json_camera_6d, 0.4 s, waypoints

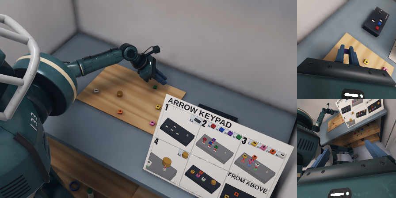R -126 352 587, 18 -22 96, 82 57 -3, 110. L 64 -80 1402, 69 51 51, -5 74 -67, 15. Base. Camera 1852, 2 -68 -73
{"right": {"position": [-0.126, 0.352, 0.587], "rotation": [0.538, -0.793, -0.285, 0.823, 0.568, -0.026], "gripper": 0.110}, "left": {"position": [0.064, -0.080, 1.402], "rotation": [0.718, -0.439, -0.541, -0.051, 0.742, -0.669], "gripper": 0.015}, "base": [0.000, 0.000, 0.000]}

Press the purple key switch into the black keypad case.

{"right": {"position": [-0.126, 0.352, 0.587], "rotation": [0.538, -0.793, -0.285, 0.823, 0.568, -0.026], "gripper": 0.110}, "left": {"position": [0.187, -0.019, 1.348], "rotation": [0.663, -0.279, -0.695, -0.374, 0.681, -0.629], "gripper": 0.000}, "base": [0.000, 0.000, 0.000]}
